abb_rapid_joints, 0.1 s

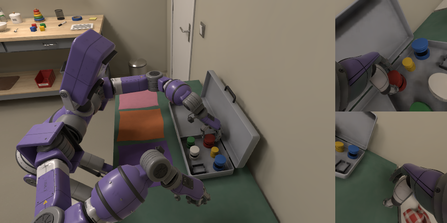R joints 138 66 -84 105 -104 76 -140, 578 -292 953, 0 0 -100, 100 1 0, 57, tips 15 11 124, 24 83 125, 7 83 125, -10 40 66. L joints 125 29 -83 81 60 -71 50, 684 82 860, 0 -1 -100, -100 9 0, 46, tips 14 -15 124, 23 -75 125, 6 -76 125, -10 -43 56. Torso joints 263. Base. Camera 535 -638 1613, -7 77 -64, 100 9 0
T_ROB_R: MoveAbsJ [138.4,65.9,-83.7,104.8,-104.2,76.5,-140.2], vmax, fine, tool0;
T_ROB_R: g_MoveTo 57.2;
T_ROB_R: Set_thumb [15.0,10.6,124.4];
T_ROB_R: Set_index [24.0,82.7,125.4];
T_ROB_R: Set_middle [6.6,83.0,125.3];
T_ROB_R: Set_ring [-9.9,40.2,65.8];
T_ROB_L: MoveAbsJ [124.5,28.5,-82.8,80.8,59.8,-70.6,50.3], vmax, fine, tool0;
T_ROB_L: g_MoveTo 45.8;
T_ROB_L: Set_thumb [14.4,-14.8,124.3];
T_ROB_L: Set_index [22.9,-75.4,125.1];
T_ROB_L: Set_middle [6.4,-75.9,124.9];
T_ROB_L: Set_ring [-9.9,-43.4,56.0];
Set_torso [263.2];
Set_base [0.0,0.0,0.0];

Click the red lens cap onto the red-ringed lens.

T_ROB_R: MoveAbsJ [138.4,65.8,-83.7,104.7,-104.2,76.5,-140.2], vmax, fine, tool0;
T_ROB_R: g_MoveTo 57.6;
T_ROB_R: Set_thumb [15.0,10.7,124.4];
T_ROB_R: Set_index [24.0,82.8,125.5];
T_ROB_R: Set_middle [6.7,83.2,125.3];
T_ROB_R: Set_ring [-9.9,40.4,65.4];
T_ROB_L: MoveAbsJ [123.7,28.6,-83.1,80.9,59.3,-70.1,50.6], vmax, fine, tool0;
T_ROB_L: g_MoveTo 31.1;
T_ROB_L: Set_thumb [18.5,-55.2,111.9];
T_ROB_L: Set_index [20.8,-53.9,119.4];
T_ROB_L: Set_middle [6.0,-56.3,118.3];
T_ROB_L: Set_ring [-9.9,-43.5,56.0];
Set_base [-0.1,0.1,0.0];
